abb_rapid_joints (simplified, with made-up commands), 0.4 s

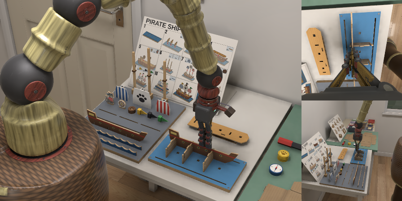R joints 17 43 31 86 0 20 -118, 577 -166 62, 1 -1 -100, -98 -20 -1, 0. Torso joints 407. Base. Camera -508 -922 1207, 59 55 -59, 67 -74 -2
MoveAbsJ [17.0,42.6,30.6,86.0,-0.2,19.7,-118.3], v10, fine, tool0;
g_MoveTo 0.0;
Set_torso [407.2];
Set_base [0.0,0.0,0.0];

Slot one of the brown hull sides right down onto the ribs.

MoveAbsJ [17.0,44.8,30.9,84.6,-0.9,19.3,-117.7], v30, fine, tool0;
Set_base [-0.1,0.0,0.0];
